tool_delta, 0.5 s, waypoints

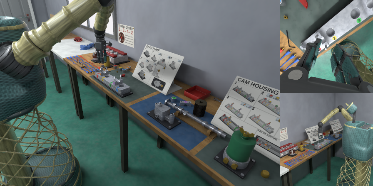R -284 458 1315, 1 100 0, -26 0 -97, 36. Base. Camera 641, 1 49 87, 100 -2 0

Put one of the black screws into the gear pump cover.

R374420502502499424500 B500500500
